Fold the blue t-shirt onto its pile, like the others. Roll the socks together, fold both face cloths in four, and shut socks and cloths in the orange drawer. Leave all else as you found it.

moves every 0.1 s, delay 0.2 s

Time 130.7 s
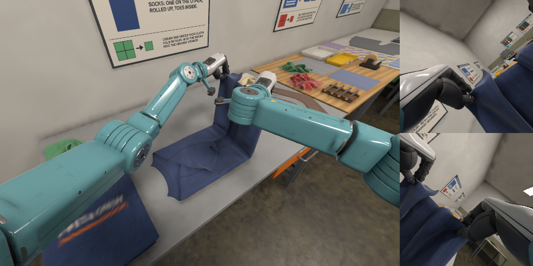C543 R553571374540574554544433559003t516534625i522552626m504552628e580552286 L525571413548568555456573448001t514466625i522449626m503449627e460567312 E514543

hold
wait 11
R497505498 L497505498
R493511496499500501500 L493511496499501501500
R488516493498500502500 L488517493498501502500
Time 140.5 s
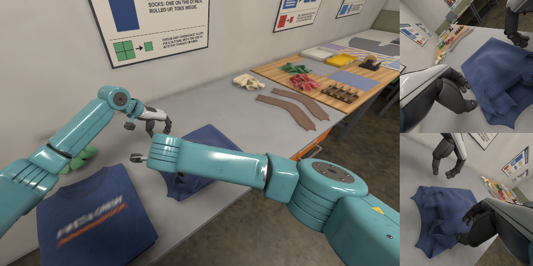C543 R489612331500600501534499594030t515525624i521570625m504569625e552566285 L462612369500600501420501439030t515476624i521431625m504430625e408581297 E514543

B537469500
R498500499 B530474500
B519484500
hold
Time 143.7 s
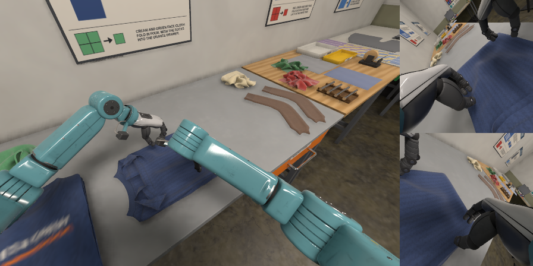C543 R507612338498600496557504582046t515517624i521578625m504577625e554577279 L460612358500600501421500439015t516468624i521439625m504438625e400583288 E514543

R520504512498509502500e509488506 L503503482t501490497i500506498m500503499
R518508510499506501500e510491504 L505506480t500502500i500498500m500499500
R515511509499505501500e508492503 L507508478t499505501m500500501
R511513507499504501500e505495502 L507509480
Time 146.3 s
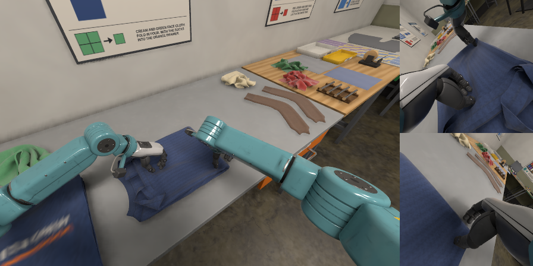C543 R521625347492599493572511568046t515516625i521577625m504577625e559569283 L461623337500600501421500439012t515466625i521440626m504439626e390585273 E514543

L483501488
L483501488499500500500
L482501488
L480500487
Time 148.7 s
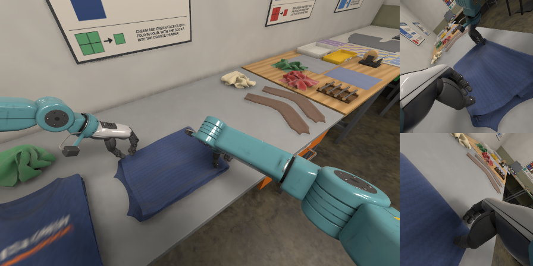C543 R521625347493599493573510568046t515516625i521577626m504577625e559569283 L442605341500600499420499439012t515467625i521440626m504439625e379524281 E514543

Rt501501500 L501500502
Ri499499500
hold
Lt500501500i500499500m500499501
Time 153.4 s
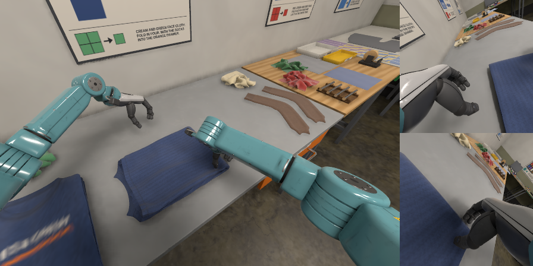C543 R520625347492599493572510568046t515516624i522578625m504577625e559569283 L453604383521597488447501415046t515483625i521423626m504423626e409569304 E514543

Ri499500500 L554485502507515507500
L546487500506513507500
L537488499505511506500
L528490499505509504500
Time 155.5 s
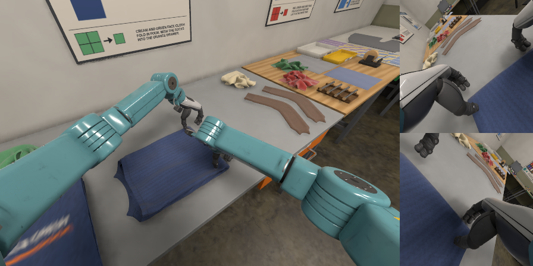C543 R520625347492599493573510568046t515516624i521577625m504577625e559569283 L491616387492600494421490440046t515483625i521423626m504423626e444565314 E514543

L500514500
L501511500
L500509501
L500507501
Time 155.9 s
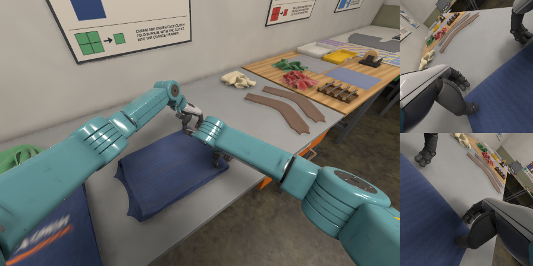C543 R520625347492599493572510568046t515517624i521577625m504577625e559569283 L492623387492599494421490440046t515483625i521423626m504423626e446566313 E514543

L500504501
hold
L500502500
Rt501501500
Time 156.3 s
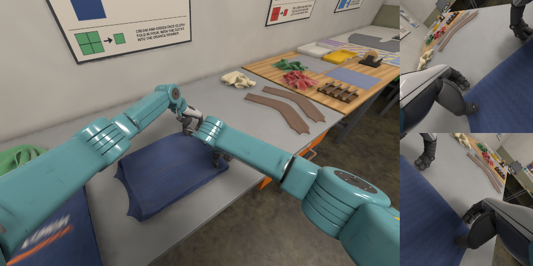C543 R520625347492599493572510568046t515517624i521577625m504577625e559569283 L492625388492599494421490440046t515484625i521423626m504423626e447566313 E514543

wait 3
R500503500t500505500i500495500m500495500 Lt500493500i500505500m500506500
Re501497501 L500503500
Ri500495500m500495500 Li500506500m500506500
Rt500505500i500495500m500496500 Lt501493500i500506500m500506500
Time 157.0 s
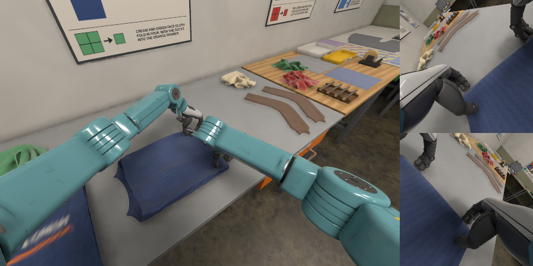C543 R520625347492599493572510568041t515518624i521574625m504574625e559569283 L492625388491599494421490440040t515482625i521426626m504427626e447566313 E514543

Ri500496500m500496500 Lt501498500i500506500m500506500
Rt500505500i500496500m500496500 Li500506500m500506500
Rt500501500i500496500m500496500 Li500506500m500506500
Ri500496500m500496500 Li500506500m500506500
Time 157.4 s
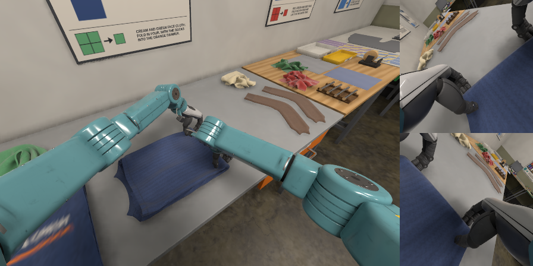C543 R520625347492599493572511568036t515519625i521569625m504569625e560568283 L492625388491599494421490440033t515481625i521433626m504433626e448566313 E514543

Ri500495500m500496500 Li500506500m500506500
Ri500495500m500496500 Li500506500m500506500
Ri500495500m500496500 Li500506499m500506499
Ri500495500m500495500 Li500507499m500506499
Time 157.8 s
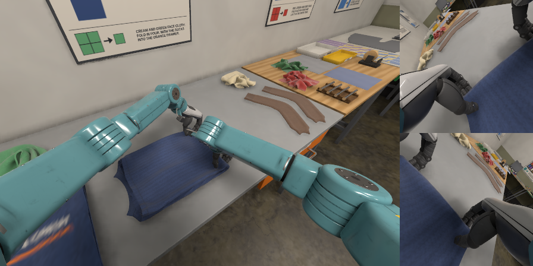C543 R520625347492599493572511568031t515518625i521563625m504564625e560568283 L492625388491599494421490440026t515482625i521441626m504441626e448566313 E514543

Ri500495500m500495500 Li500506500m500506500
Ri500495500m500495500 Li500505500m500505500
Ri500494500m500495500 Li500506499m500506499
Ri500494500m500495500 Li500507498m500507499
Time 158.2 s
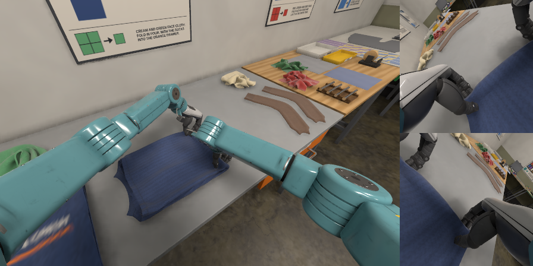C543 R520625347492599493573511568025t515517625i521558626m504558625e559568283 L492625388491599494421490440021t515482625i521447626m504447626e448566313 E514543

Ri500494500m500495500 Lt502479496i499510496m500506497
Ri500493499m500495500 Lt503463489i498518491m501509494
Ri500493498m500495500 Lt505454482i497524487m501513492
Rm500494500
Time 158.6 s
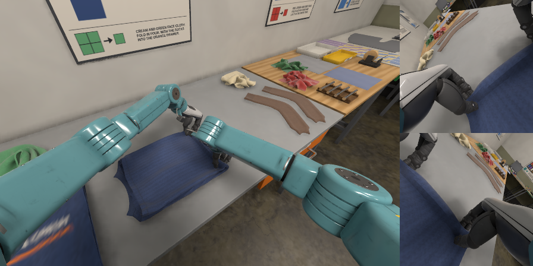C543 R520625347492599493573511568021t515517625i522553626m504553626e559568283 L492624388492599494421490440010t515477624i521453624m504452625e448566313 E514543

Rt501514498i499494497m500498498 Lt505462483i498523487
Rt502530493i497485493m501494495 Lt505461482i497524486m500513493
Rt504543485i496477488m501490493 Lt505460482
Rt504541483i496478487m501490494
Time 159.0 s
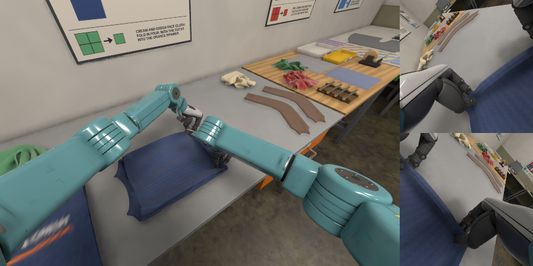C543 R520625347492599493573511568008t515523624i521545624m504547624e559568283 L492624388492600495421490440003t515472624i521454624m505453625e448566313 E514543

Rt504539483i496478487m501489495 Lm501514492
Rt504540483i496478487 Lt505459481i496525485
Rt504541482m502489495
Rt504542482
hold
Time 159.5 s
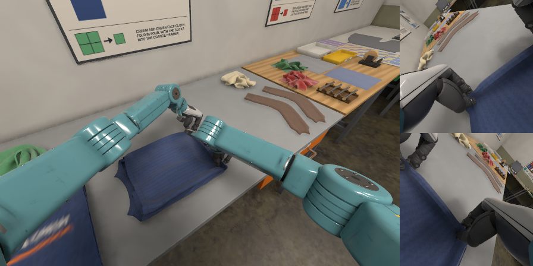C543 R520624347492599493572511568003t516526624i521544623m504544623e559568283 L492624388492600495421490440003t515471624i521453624m504453625e448566313 E514543

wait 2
R500501500501500498500 L497501500500499499500
R499497499502500497500e500495502 L496497499501499498500
R497493498504500496500t504542481e501490503 L495492497502500496500t505459481
R497489497504500495500e500490503 L495489496503500495500
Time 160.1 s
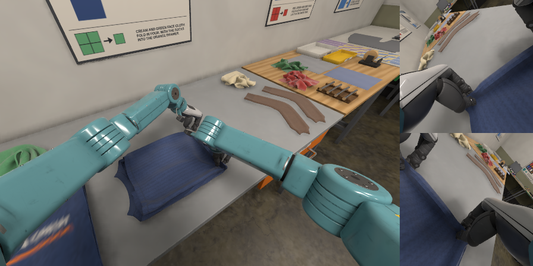C543 R520623347494600494573508568003t516527624i521544623m504545624e559567284 L492623387493600495421492439003t515471624i521454624m504453625e445568313 E514543

R496485496505500495500 L495486496504500495500
R495485496505500495500 L495486497504500495500
R496485497504500495500 L495485497504500494500
R495486497504500495500 L495485497504500494500t505459481e479503495
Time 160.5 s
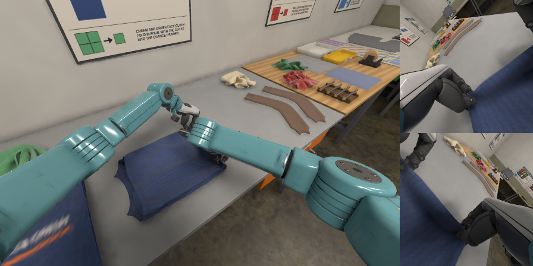C543 R519619346500600501573500568003t516527624i521544624m504545624e559564285 L490619386499600500420499439003t515471624i521454624m504453625e437571311 E514543

R495486497504500495500 L495486497504500495500
R496486497504500495500 L496487497504500495500
R497489497503500496500 L497490497503500495500
R498492498502500497500t504542481 L497493498
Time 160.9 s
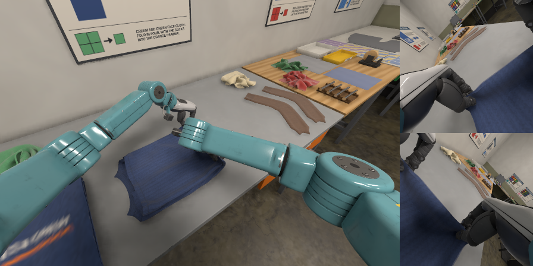C543 R517612345508599507573489568003t516527624i521545624m504545624e557562285 L488612385508599507421511440002t515471624i521453624m504453626e427573309 E514543

R499496499 L498496499
L500499500500500499500t505459481
R500501500500500500500
L500500500
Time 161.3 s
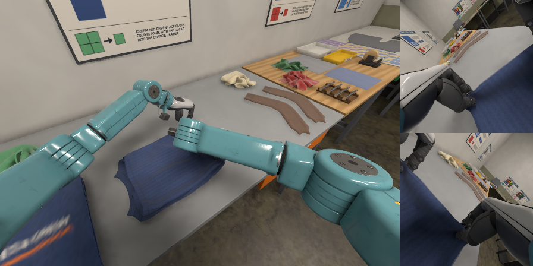C543 R516610344511599509572486568003t516528624i521545624m504545624e556561286 L488610385511599508421514440002t515471624i521453624m504453626e425574308 E514543

hold
hold
R500499500 L500499500
R500493500501500500500e499503496 L500494500e503496499
R500485500e497504491 L500485500501500500500e506489497
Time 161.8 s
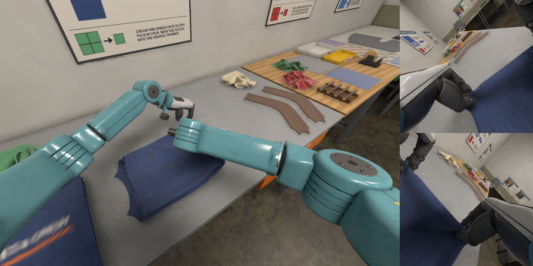C543 R516610344511599509572486568003t516528624i521545624m504545624e556561286 L488610385511599508421514440002t515470624i521453624m504453626e425574308 E514543

R501479499e494499488 L500478499e507482496
R500474499e492494488 L500474499e508478496
R500474500e492491489 L500473500e508477497
R500477500e493489490 L500477501e507477497
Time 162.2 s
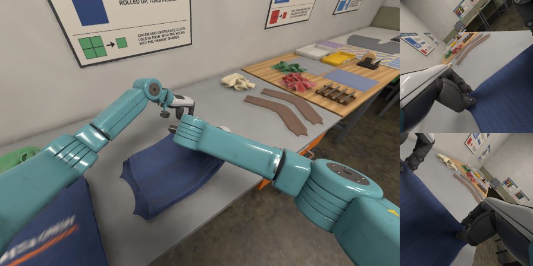C543 R517608347510599510572486568003t516528624i521545624m504545624e555567284 L489608387511599509421515440002t515470624i521453624m504453626e428574309 E514543

R500480500e493487491 L500480500e506478497
R500481500e493486491 L500480500e506478497
R500480500e493486491 L500479500e507477497
R500479500e492486491 L500480500e507477497
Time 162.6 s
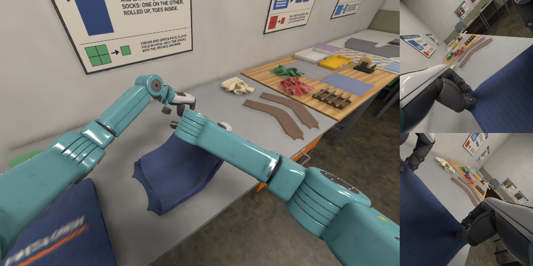C543 R518608350510599510572486568003t516528624i521545624m504545624e552571283 L489607390511599509421514440002t515470624i521453624m504453626e432574310 E514543

R500479500e491486491 L500480500e507477497
R500480500e490487490 L500480500e507477497
R500483500e489488489 L500483500e508477497
R500489500500500500500e489491489 L500489500e508481497
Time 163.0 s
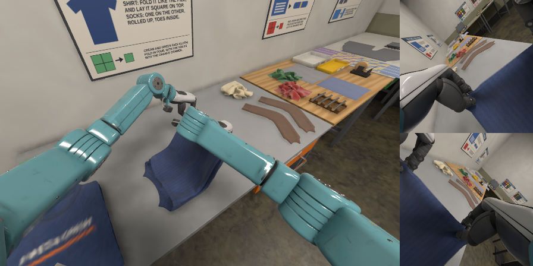C543 R519608352510599510572486568003t516528624i521545624m504545624e549574282 L490608393511599509421514440002t515470624i521453624m504453626e435573312 E514543

Re491499492 L500496500e506491498
Le502500500
hold
L500499501500500500500
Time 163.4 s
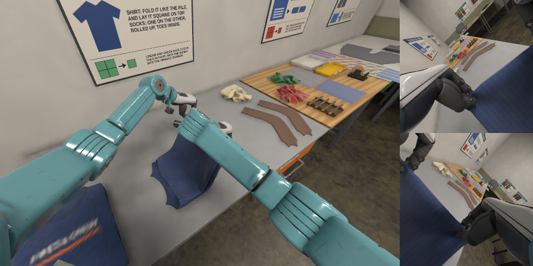C543 R519611354510599510572486568003t516528624i521545624m504545624e546578279 L490611394511599509421514440002t515470624i521453624m504453626e438574312 E514543

hold
hold
hold
hold
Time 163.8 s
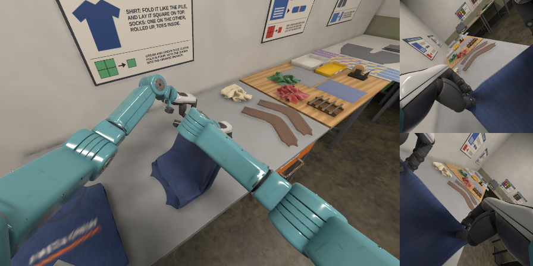C543 R519610354510599510572486568003t516528624i521545624m504545624e546578279 L490610394511599509421514440002t515470624i521453624m504453626e438574312 E514543

R499494499501500499500 L499494499501500499500
R497488498502500498500 L497487498502500498500
R496481497503500496500e502491505 L496481497503500496500
R495477496504500495500e505486509 L496478497503500495500
R497476497505500495500e506484509 L496477497504500495500
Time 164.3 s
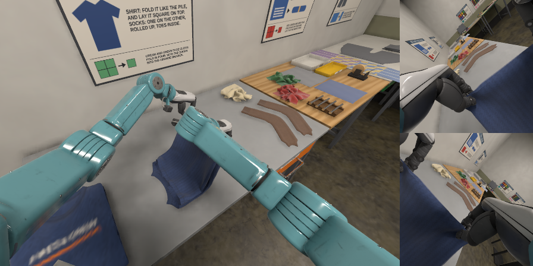C543 R518606353513598513572482567003t516528624i521545624m504545625e546576280 L489606393514598511422518440002t515470624i521453624m504453626e435575311 E514543

R497476497504500496500e504484508 L497476498504501495500
R497475497504500495500e503483508 L497476498504501494500
R498475497504500495500e503482508 L497476498504500494500
R498475499504499496500e505477510 L498476498504500495500
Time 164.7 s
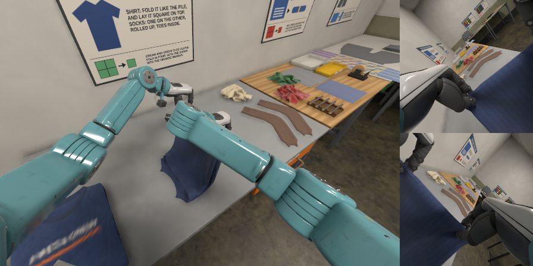C543 R517596352520596519570472566003t516528624i521546624m504545625e548569284 L488596393522596517423528442002t515470624i521453624m504453626e430576310 E514543

R498475499504499496500e510461514 L500475499504500495500
R501475499504500496500e511452514 L501474499503499495500
R504472500503500496500e508455510 L501472500503499496500
R504472500502499497500e506464506 L501472500503499496500
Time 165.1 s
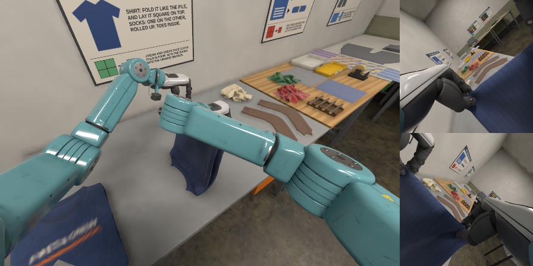C543 R517585351526593526567463564003t516528624i521546624m504546625e552555289 L488585392529593522426536443002t515470624i521453625m504453626e428575310 E514543

R504472500503499497500e506470503 L502473499503499496500
R505474501503499497500e504474502 L502475499503499496500
R505477501503498496500e504478501 L503477499503498496500
R506483501502497497500e509483500 L503482499502497497500
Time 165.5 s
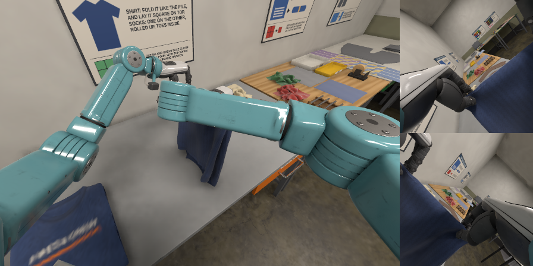C543 R518575352530591530565458563003t516528624i521546624m504546625e554544291 L489575392533591526429542444002t515470624i521453625m504452626e428574310 E514543

R508487502502495498500e514486500 L505487498502495498500
R513490503501493499500e524489499 L507490497501493499500
R518491503500491500500 L509492495500491500500
R523492504499490501500 L510492493500490500500
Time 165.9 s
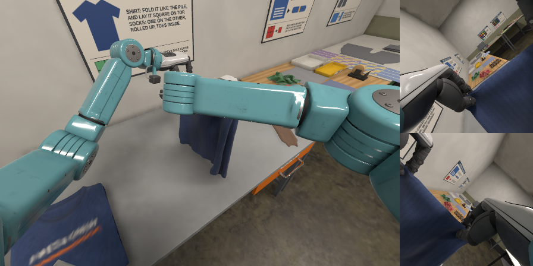C543 R522567353531588535558453566003t516528624i521546624m504546625e560535291 L491567392534589531435546440002t515470624i521453625m504452626e428573311 E514543

R526493505499490501500 L512493491500490500500
R528494505499490500500 L513495490499490501500
R528495505500490500500 L513497490499490501500
R526497505500490500500 L513497490500489500500
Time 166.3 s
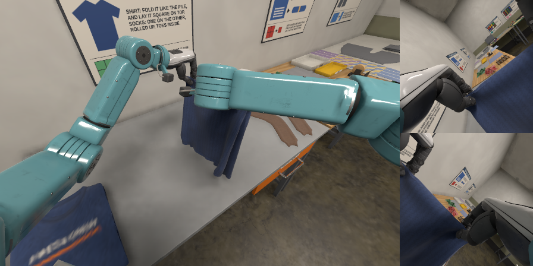C543 R533564355525589538548454575003t516529624i521546624m504546625e576533289 L496564388529589535444546431002t515470624i521453625m504452626e431575311 E514543

R524498506500489501500 L512498490500489500500
R523499506499489501500 L512499490499490501500
R522500505499490500500 L513500491499490501500
R521500505499490500500 L513499491499490500500
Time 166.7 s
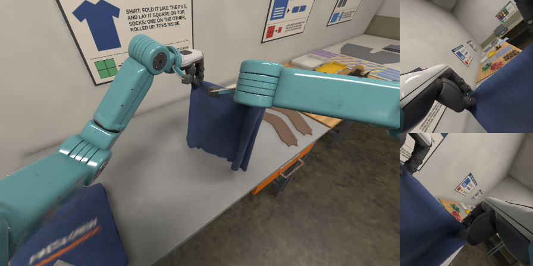C543 R543564358518589541536455582003t517529624i521546624m504546625e591533284 L501564384523589539455545423002t514470624i521453625m504452626e436577310 E514543

R521500506499490501500t503541481 L512500490499490500500
R521499506499490501500 L513499489499490501500
R521499506499490500500 L514500489499490501500
R521500506499489500500 L514500490499489501500e515495502
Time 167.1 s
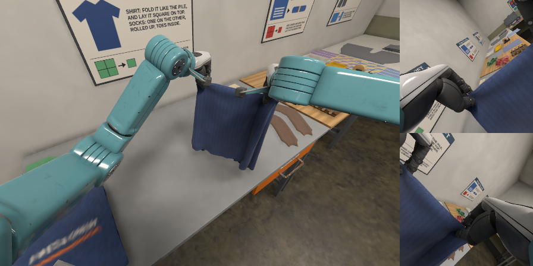C543 R552564360512590542524457587002t517529624i521546624m504546625e602534278 L506564380516590540467543416002t514470624i521453624m504452626e443577310 E514543

R520500506499490501500 L514500490499490501500i496525485e511491504
R516500504500492501500 L511499491500492500500e507490505
R511500503500494500500 L508500494500495500500e505493503
R505500502500497500500 L503499497500497500500e503496502
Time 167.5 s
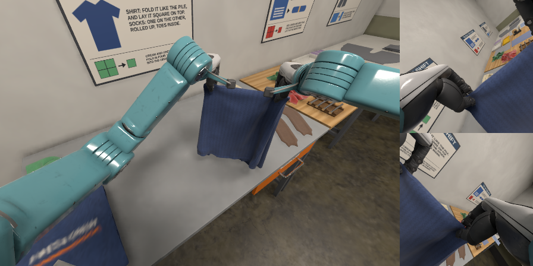C543 R559564362506591542513458590002t518529624i521547624m504546625e608535273 L511564376511591541478542412002t514470624i521453624m504452626e447575311 E514543

R501499501
L500500500
hold
L500500500
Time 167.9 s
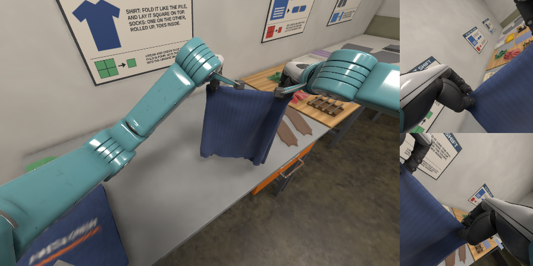C543 R561564363505591542510458590002t518529624i521547624m504546625e610535271 L512563375509591541481542411002t514470624i521453624m504452626e449574312 E514543

hold
hold
hold
hold
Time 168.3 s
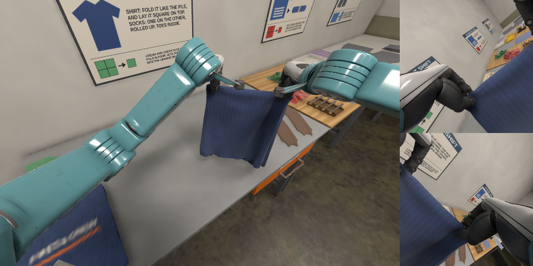C543 R561564363505591542510458590002t518529624i521547624m504546625e610535271 L512564375509591541481542411002t514470624i521453624m504452626e449574312 E514543

hold
hold
hold
B499501501
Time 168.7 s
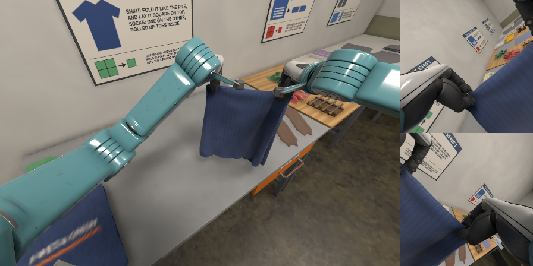C543 R561564363505591542510458590002t518529624i521547624m504546625e610535271 L512564375509591541481542411002t514470624i521453624m504452626e449574312 E514543

B497502507
B494504517
B490506528
B486508538
